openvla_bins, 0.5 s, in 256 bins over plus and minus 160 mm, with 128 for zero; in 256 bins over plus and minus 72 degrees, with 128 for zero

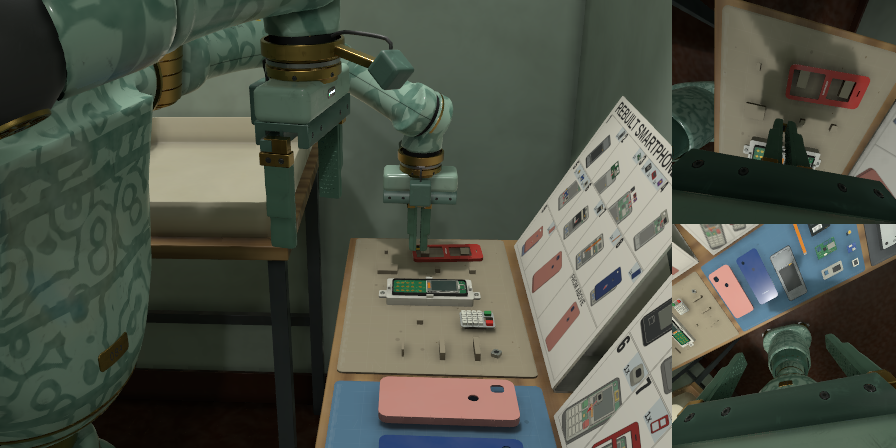R -24 -15 720, 2 92 39, -32 38 -87, 110. L 130 28 1268, 1 92 39, 100 2 -8, 6. Base. Camera 575, -2 -92 -39

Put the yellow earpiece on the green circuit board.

128 128 128 128 128 128 255 168 157 74 128 128 128 17 128 128 128
